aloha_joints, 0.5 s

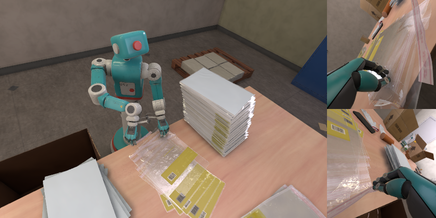R joints 97 -5 -84 65 45 -80 81, 468 84 811, 10 9 -99, 99 -14 8, 0, tips 10 28 83, 16 31 82, 5 34 84, -6 27 40, -14 26 36. L joints 18 13 5 133 -3 -93 18, 371 217 751, 21 8 -97, -91 -33 -23, 3, tips 10 -25 82, 16 -38 83, 4 -37 83, -6 -26 44, -14 -25 39. Torso joints 189. Camera 933 151 1531, -70 7 -71, 0 100 10
[0.312, 0.224, 0.080, 2.317, -0.044, -1.623, 0.313, 0.04, 0.010, -0.025, 0.082, 0.016, -0.038, 0.083, 0.004, -0.037, 0.083, -0.006, -0.026, 0.044, -0.014, -0.025, 0.039, 1.701, -0.080, -1.472, 1.134, 0.782, -1.392, 1.420, 0.00, 0.010, 0.028, 0.083, 0.016, 0.031, 0.082, 0.005, 0.034, 0.084, -0.006, 0.027, 0.040, -0.014, 0.026, 0.036, 0.189]

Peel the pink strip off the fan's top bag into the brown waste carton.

[0.309, 0.223, 0.080, 2.315, -0.045, -1.619, 0.313, 0.12, 0.010, -0.019, 0.083, 0.015, -0.038, 0.082, 0.005, -0.038, 0.083, -0.006, -0.026, 0.044, -0.014, -0.025, 0.040, 1.758, 0.055, -1.455, 1.093, 0.939, -1.186, 0.970, 0.00, 0.010, 0.040, 0.079, 0.014, 0.029, 0.081, 0.004, 0.028, 0.081, -0.006, 0.028, 0.040, -0.014, 0.026, 0.036, 0.188]
